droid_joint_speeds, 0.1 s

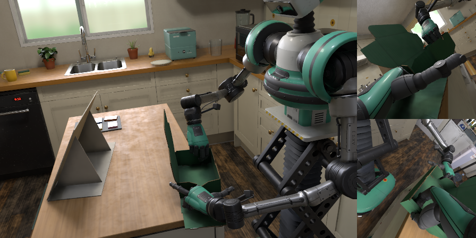R joints 19 39 -37 115 60 -84 -46, 343 -113 898, 2 -20 -98, -3 98 -21, 4, tips 15 35 123, 23 55 124, 7 53 123, -10 43 56, -22 42 51. L joints 0 19 -8 88 91 -58 -82, 431 100 843, 21 -53 -82, -40 72 -57, 14, tips 123 -13 38, 21 -44 63, 5 -41 63, -18 -144 99, -24 -37 54. Torso joints 361. Base. Camera 602 919 1516, -16 -91 -39, -98 20 -8

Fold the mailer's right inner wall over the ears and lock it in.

[0.01, -0.01, -0.01, -0.01, 0.00, -0.01, 0.00, 1.00, 0.000, 0.000, 0.000, 0.000, 0.000, 0.000, 0.000, 0.000, 0.000, 0.000, 0.000, 0.000, 0.000, 0.000, 0.000, -0.33, -0.04, 0.12, 0.19, 0.02, 0.19, -0.08, 0.86, 0.000, 0.000, 0.000, 0.000, 0.000, 0.000, 0.000, 0.000, 0.000, 0.008, -0.056, -0.073, 0.000, 0.000, 0.000, -0.001, 0.000, 0.000, 0.00]
